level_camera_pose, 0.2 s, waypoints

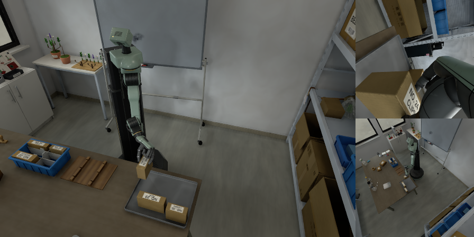R -197 1123 973, -18 78 -59, 96 0 -29, 36, tips 20 17 149, 20 89 150, 8 54 75, -13 52 67. Base. Camera 1334, 1 62 79, 100 -2 0
R451781493482578441596500471036t500500500i500500500m500500500r500500500 B500500500

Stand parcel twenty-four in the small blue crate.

R441778494476579443592500461021t501516498i502484497m500499501
